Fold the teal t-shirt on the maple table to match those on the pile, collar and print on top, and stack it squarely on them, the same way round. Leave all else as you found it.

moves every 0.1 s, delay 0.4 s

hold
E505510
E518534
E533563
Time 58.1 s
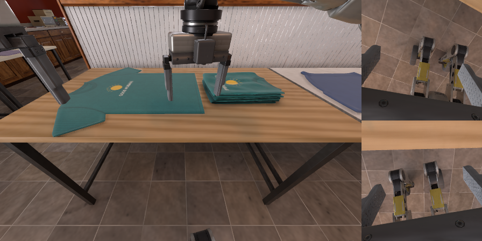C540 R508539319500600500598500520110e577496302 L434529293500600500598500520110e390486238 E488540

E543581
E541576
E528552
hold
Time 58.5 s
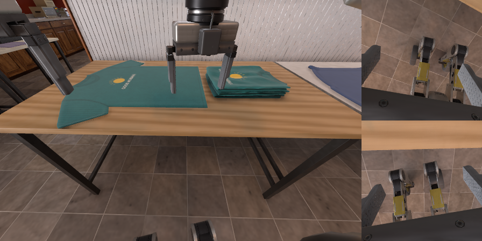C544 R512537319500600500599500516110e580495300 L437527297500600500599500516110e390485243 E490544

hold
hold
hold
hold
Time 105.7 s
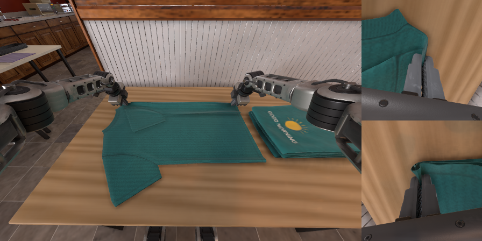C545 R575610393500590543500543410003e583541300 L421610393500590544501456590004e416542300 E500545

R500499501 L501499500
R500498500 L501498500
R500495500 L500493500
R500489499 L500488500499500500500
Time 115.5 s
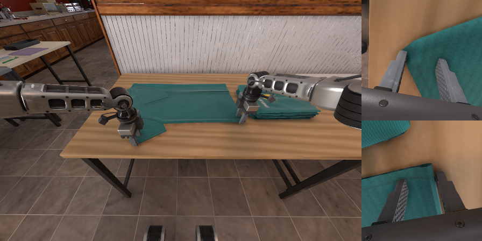C545 R576613363500600500500500400041e592536296 L452613331500600500501500600042e399531291 E500545

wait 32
R500502499500500500496 L500502500500500500496
hold
hold
hold
L499502500500500500496
R500502499499500500496
hold
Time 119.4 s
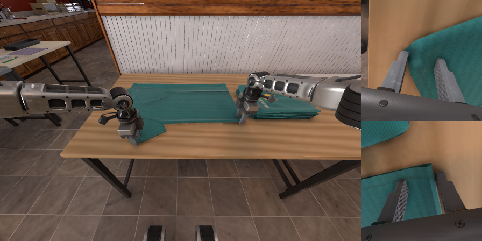C545 R576613363500600501500501400041e592536296 L452613331500600500501500600038e399531291 E500545

hold
R500502499499500500496 L500502500500499500496
hold
hold
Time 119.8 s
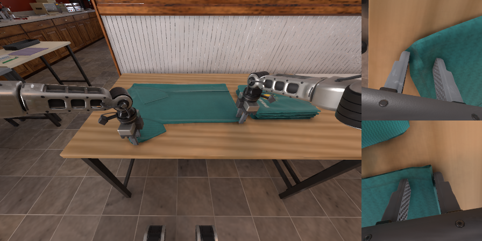C545 R576613363500600501500501400034e592536296 L452613331500600500501500600034e398531291 E500545

R500502499500500500496 L499503499500500500496
hold
hold
hold
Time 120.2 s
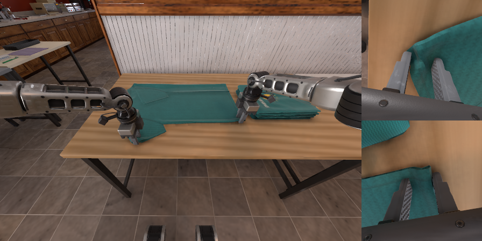C545 R576613363500600500500500400030e592536296 L452613331500600500500500600030e399531291 E500545

R500502500499500500497 L500503500499500500497
R500502500499500500497 L500503500499500501497
L499503500500500501497
L499503500500500500500
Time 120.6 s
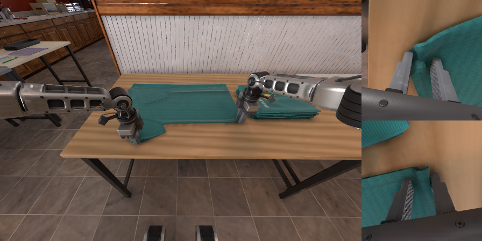C545 R576613363500600501500501400027e593536296 L452613331500600501500499600026e398531291 E500545

hold
hold
hold
hold
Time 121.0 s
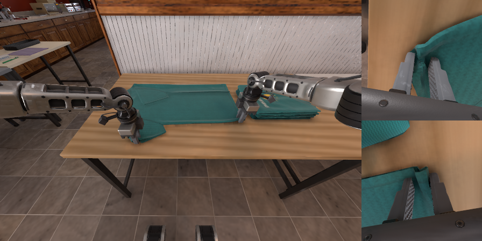C545 R576613363500600501500501400024e592536296 L452613331500600501500499600021e399531291 E500545

L499503499500500500503
hold
hold
L500503500499500501497
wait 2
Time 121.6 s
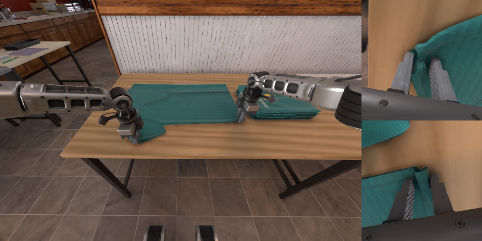C545 R576613363500600501500501400024e592536296 L452613331500600501500499600024e398531291 E500545

hold
hold
hold
L499503499500500500503
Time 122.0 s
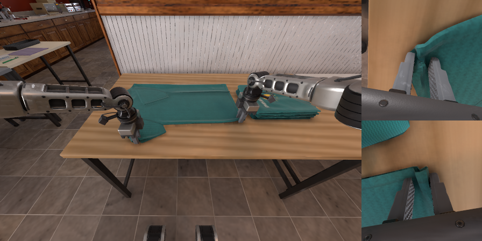C545 R576613363500600501500501400024e592536296 L452613331500600500500500600021e399531291 E500545

hold
hold
L499503500499500500497
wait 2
L500503499
hold
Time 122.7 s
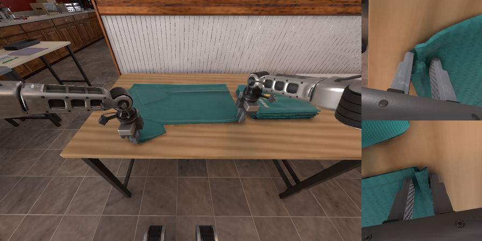C545 R576613363500600501500501400024e592536296 L452613331500600500500500600024e399531291 E500545

hold
L500503499500500500503
hold
hold
L499503499499500500497
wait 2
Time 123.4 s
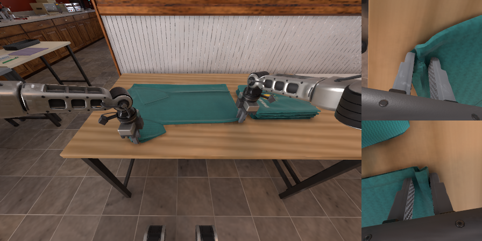C545 R576613363500600501500501400024e592536296 L452613331500600500500500600024e399531291 E500545

hold
hold
hold
hold
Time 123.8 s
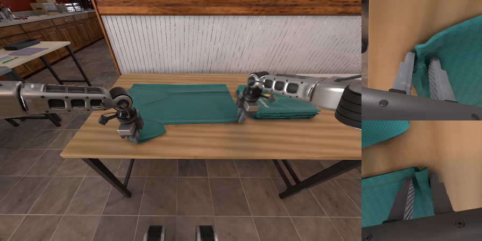C545 R576613363500600501500501400024e592536296 L452613331500600500500500600021e398531291 E500545

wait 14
R500502499499501500496 L500503500500500501497
L500503500500500501496
hold
L499503499
R500502500500499499496 L499503499500500500497
hold
hold
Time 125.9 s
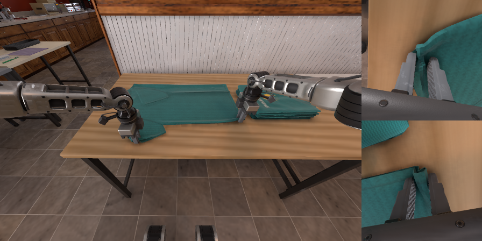C545 R576613363500600500499500400020e592536296 L452613331500600500500500600018e399531291 E500545

L499503500499500500500
R500503499499500500496 L499503500499500500497
hold
hold
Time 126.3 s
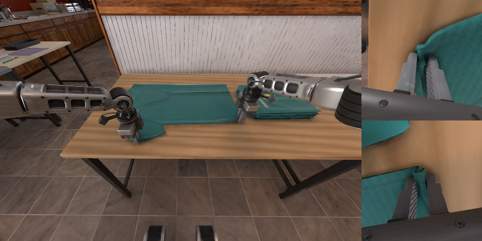C545 R576613363500600501500501400016e592536296 L452613331500600501500499600015e399531291 E500545

hold
R500503499500500500494 L500503499500500500494
R500503499500500500494 L500503499500500500494
hold
R500503500499500500500
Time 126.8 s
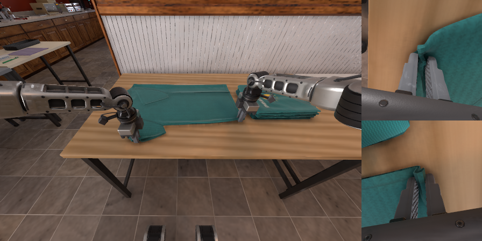C545 R576613363500600500500500400012e592536296 L452613331500600500500500600012e399531291 E500545

hold
hold
hold
hold
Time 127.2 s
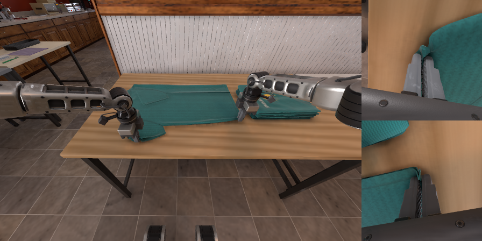C545 R576613363500600501500501400004e592536296 L452613331500600501500499600004e398531291 E500545

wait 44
R500500498 L499500499
R500496496 L499496498
R500492495 L500491496
R499489493 L500486495
R498491491 L499484493
R498495489 L499485492
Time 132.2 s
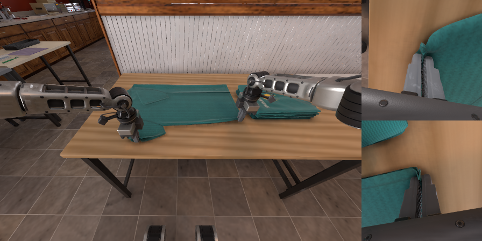C545 R576613362500600500500500400004e592536295 L452612331500600500500500600004e398531291 E500545

R498497487 L499488491
R498498485 L498490490
R498498484 L498491488e494492494
R497498483 L498492486
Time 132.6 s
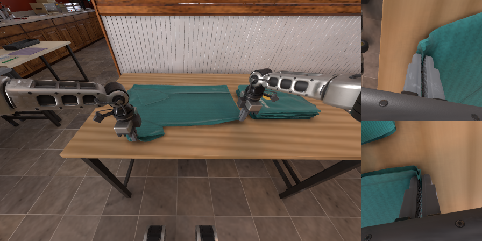C545 R575609359500600500500500400004e596533293 L452607328500600500500500600004e396529289 E500545

R497499482 L497493485
R498500481 L497495483
R498499481 L497495482
R497499481e509493491 L497495482
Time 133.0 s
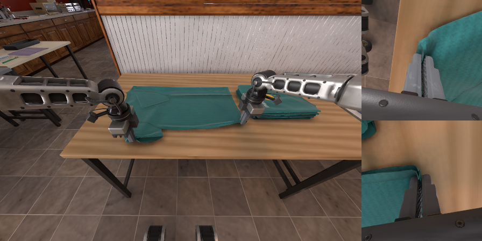C545 R574608352500600500500500400004e601532290 L451602324500600500500500600004e394526286 E500545

R497499482e509495491 L497495482
R498499483e508497492 L496496481
R498500483 L497496482
R498499483 L497496483
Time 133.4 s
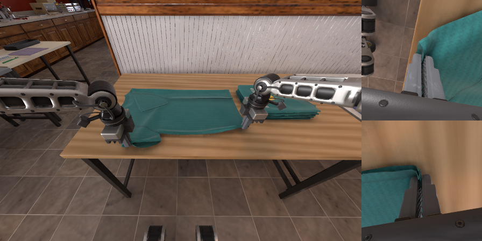C545 R573608344500600500500500400004e607530285 L450600316500600500500500600004e390525283 E500545

R497500483 L497496483499500500500
R498499483 L498495483
R498499483 L498496483
R498499483 L497496483
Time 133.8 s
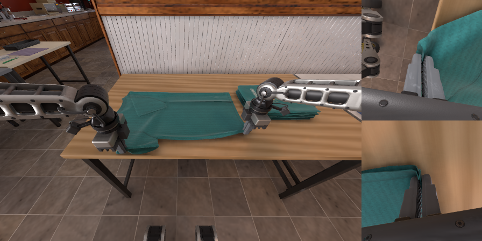C545 R572608337500600500500500400004e610528281 L448598309500600500500500600004e386524278 E500545

R497500483 L497497483
R497500483 L498497483
R498500485 L498497484
R498499487 L498497486
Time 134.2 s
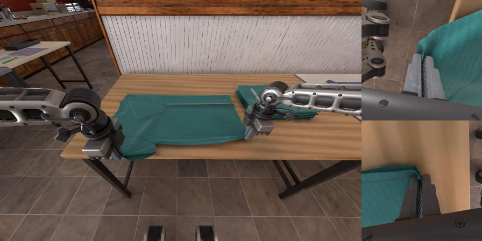C545 R571607329500600500500500400004e614528277 L447597301500600500500500600004e383524274 E500545

R499499489 L498498489
R499500492 L499499492
L499500496
hold
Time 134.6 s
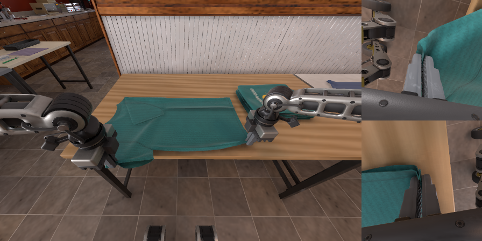C545 R570607322500600500500500400004e616528273 L446595294500600500500500600004e380525270 E500545

hold
hold
hold
hold
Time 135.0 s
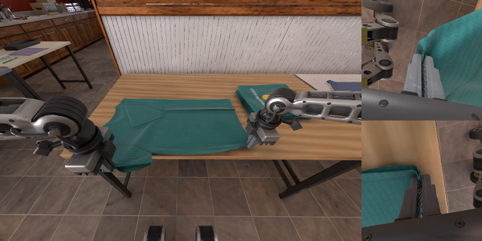C545 R570607320500600500500500400004e618528272 L445595291500600500500500600004e379525268 E500545

hold
L500499500
R500499500 L500496502
R500498502499500500500 L500492505
R500497504 L500488509
R500496505499500500500 L499485512
R501495505499500500500 L499483515501500500500e503490502
R500495506498500500500 L499482517
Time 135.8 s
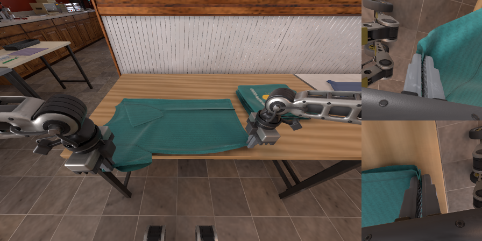C545 R570607320500600500500500400004e618528272 L446594292500600500500500600004e379525268 E500545

R500496507498500500500 L499483518
R501496508498500500500 L499485519
R501496508e495494506 L500486520501500500500
R501496508498500500500e496495505 L500486522
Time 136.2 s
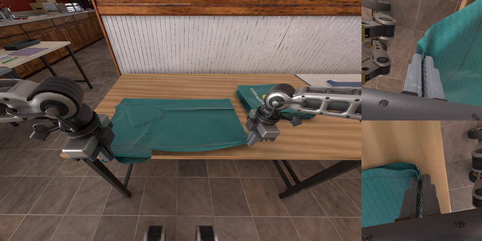C545 R570605322500600498500498400004e617527273 L445587298500600500500500600004e380522268 E500545

R501496508e496498505 L499488523501500500500
R501497508498500500500 L499489524501500500500
R500496509498500500500 L500491524
R500497509 L500493525502500500500
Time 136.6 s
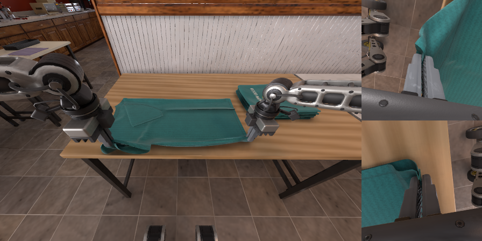C545 R570603325500600495500495400004e615526275 L445580306500600501500499600004e382518271 E500545

R500498509498500500500 L500495525
R501499509 L500496525502500500500
R500499509498500500500 L499496526e509496510
R500499508 L499497526502500500500e510495510
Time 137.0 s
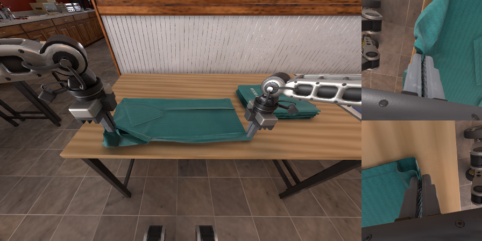C545 R570601329500600492500492400004e613525278 L445575316500600502500498600004e385516274 E500545

R500499509499500500500 L500498526
R500499509498500500500 L500499526502500501500
R500500509 L500501527502500501500
R500501509498500500500 L500503528503500500500
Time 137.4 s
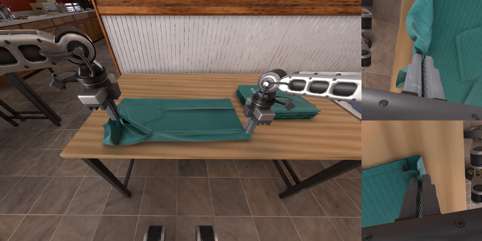C545 R570601333500599490500490401004e610526281 L445573328500600504500496600004e388515279 E500545

R500502509 L500505527
R500502509498500500500 L499508527503500500500
R500503508 L500510527503500500500
R500503508499500500500 L500511527503500500500
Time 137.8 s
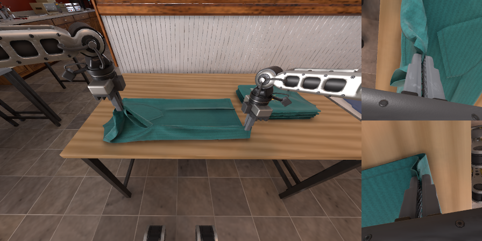C545 R570600337500599487500487401004e607526284 L445573339499600507500493600004e393515284 E500545

R500503508498500500500 L500512527503500500500
R500504508 L500513526503500500500
R500505508498500499500 L500515525503500500500
R500505508 L501517524503500500500
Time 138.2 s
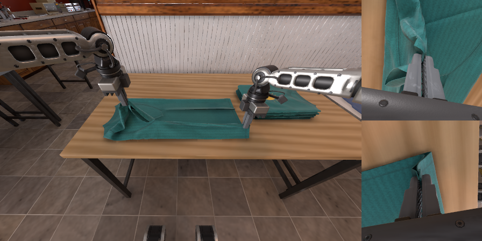C545 R570601340500599485500485401004e604527287 L445577351500599510500490599004e398517289 E500545

R499505507498500500500 L501520524503500500500
R499506506 L500521523504500500500
R500506506499500500500 L500522521504500500500
R500506505498500500500 L500523519504500500500
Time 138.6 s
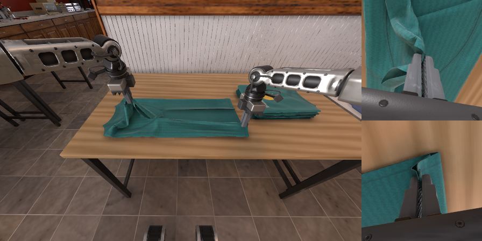C545 R570603344500598482500482402004e600529291 L445583362500599514500486599004e404521294 E500545

R500507505498500500500 L500526518504500500500
R500508505499500500500 L499527518504500500500
R500507504499500500500 L500527515503500500500
R500507503498500500500 L500525513503500500500
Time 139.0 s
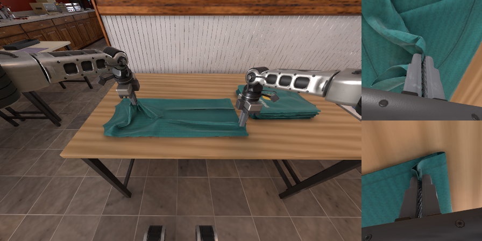C545 R570606347500598480500480402004e596531293 L445593372500598519500481598004e411526298 E500545

R500505502 L500520510503500500500
R500504501 L500514507
L500508503
L500503501501500500500
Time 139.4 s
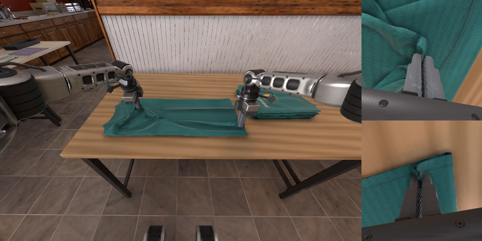C545 R570609349500597477500477403004e593533296 L445604379500597523500477597004e417534301 E500545

hold
hold
L500500500
hold
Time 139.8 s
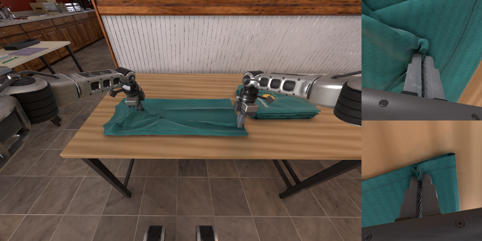C545 R570610349500597476500476403004e591535297 L445610381500597526500474597004e420538302 E500545

hold
R500499501500500500531 L500499500500500500531
L500498501501500500500
R500498501 L500497501
R500497501 L500497501501500500500
R500497505501500500500 L500497504502500500500
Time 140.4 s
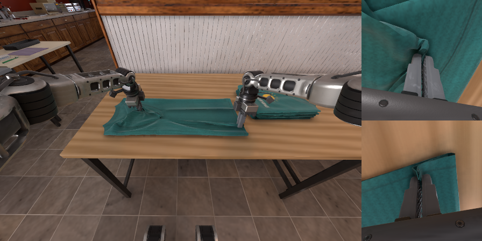C545 R570610349500597476500476403004e591535297 L445609381500597526500474597004e420538302 E500545

R500497509503500500500 L500496508503500500500
R500495513505500500500 L500494512505500500500
R500492514506500500505 L500491513506500500505
R500488511507500500500 L501488510506500500500e499490500
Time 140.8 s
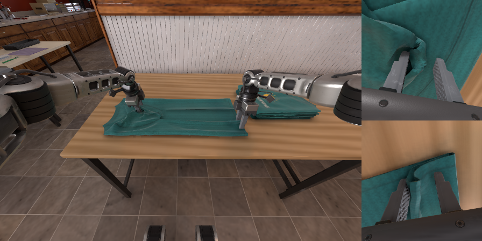C545 R570609350500597476500476403035e591534297 L445608382500596528500472596035e419537302 E500545

R500485507508500500500 L503485506505500500500e497488500
R500480504507500500500 L503482502504500500500
R499478502506500500510 L504481501503500500500
R500478501505499500500 L505480501
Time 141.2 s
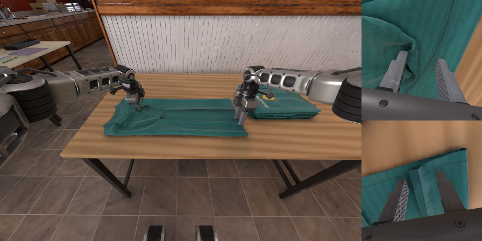C545 R570607355500599484500484401040e590533297 L445605386500594535500465594040e420537302 E500545

R500479499504498500500e509485493 L506480501501500500510
R499481497503497500500 L507481501500502501500
R498483494502496500500 L507483499499504502500
R497484490501495500500 L509484496498505502500
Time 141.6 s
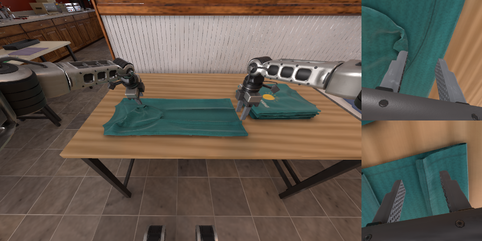C545 R570598357500600494500494400050e595528294 L447597388500592540500460592040e418532302 E500545

R496484487500495500500 L511485493498505502500
R495485484500495500500 L512486490498505502500
R495486482501495500500 L512486489498505502500
R494487481501495500500 L511488488497505502500
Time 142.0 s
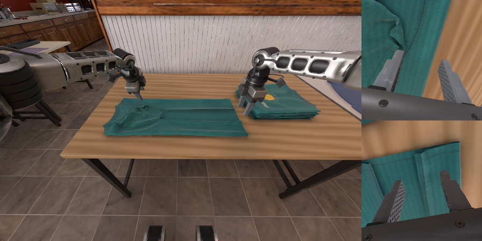C545 R570590355500600498505498400050e598523291 L449590388500592539504461592050e419528302 E500545

R494489482500496501500 L510490488498504502500
R495492485500497501500 L509493490498503501500
R497496488500498500500 L506495493499503501500
R498498494 L504498496
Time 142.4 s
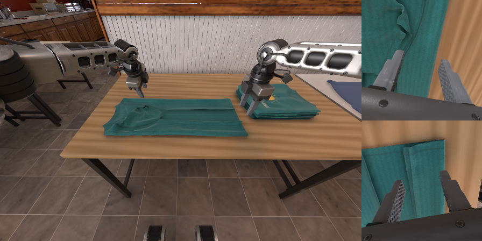C545 R567584348501600500513500401050e603519287 L455583383500593536513464592050e419524301 E500545

L501500499
hold
hold
B501500499
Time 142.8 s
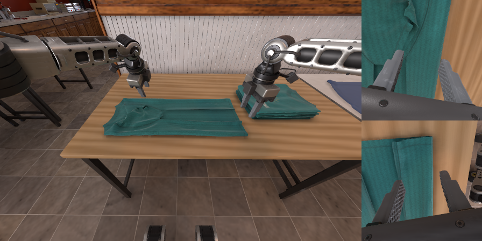C545 R565581342500600500517500401050e607518283 L458581379500594535518466592050e418521301 E500545

B507500492
B517500478
R501501501 L501501501 B529499461
R502501501 B539498447
L502501501 B546497438
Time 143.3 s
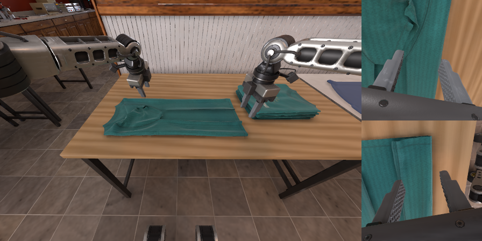C545 R565580342500600500517500401050e607518283 L458581379500594534518466592050e418521301 E500545

R501501500 B550497432
L501500501 B552497430
B550497432
B545497439
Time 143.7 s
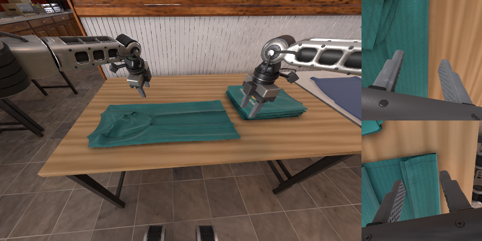C545 R566580342500600500517500401050e607518283 L458581379500594535518466592050e418521301 E500545

B537498449
B527499463
L499499498 B516499478
R499499499 L498499498
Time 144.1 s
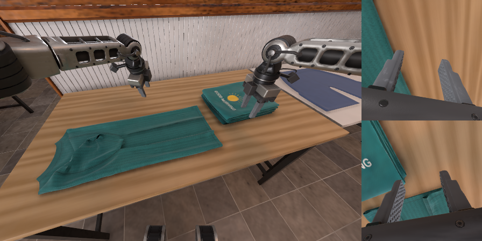C545 R566581341500600500517500401050e607518283 L458581379500594534518466592050e419521301 E500545

R498499500 L498499499
hold
hold
hold
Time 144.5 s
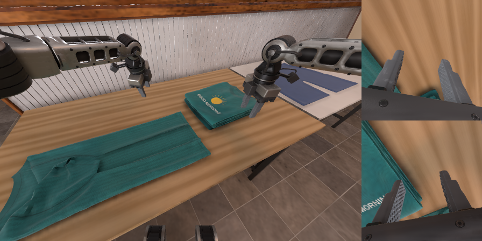C545 R566581341500600500517500401050e607518282 L458581379500594534518467593050e419521301 E500545

hold
hold
R499500499500498500505 L502500499500501500505
R497500498500495500500 L504500498499503501500
